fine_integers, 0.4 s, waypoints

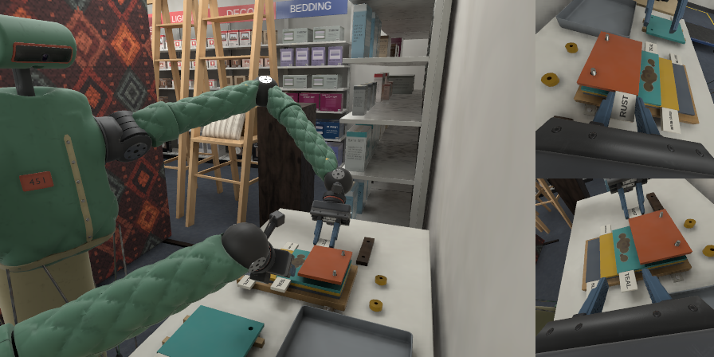R 691 251 96, -22 73 -64, 96 28 0, 60. L 683 471 67, 22 -74 -63, -96 -29 0, 35. Camera 1125 -296 530, -61 73 -30, 77 64 -1
69068,25069,9583,-14135,-18898,-6530,5980,68280,47107,6676,19666,-14670,9330,3494

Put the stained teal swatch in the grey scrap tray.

69034,25018,9619,-14130,-18899,-6534,5980,68271,47049,9831,19643,-14683,9364,2497
